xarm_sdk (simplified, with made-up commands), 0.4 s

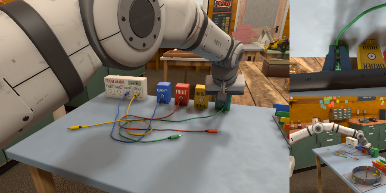R 905 -45 47, 51 7 -86, -29 95 -9, 10. Camera 290 -189 312, 72 59 -37, 62 -78 -4
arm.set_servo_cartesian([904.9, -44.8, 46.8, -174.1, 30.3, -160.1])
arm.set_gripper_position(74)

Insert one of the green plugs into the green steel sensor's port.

arm.set_servo_cartesian([919.6, -41.1, 47.3, -173.7, 31.6, -160.0])
arm.set_gripper_position(0)
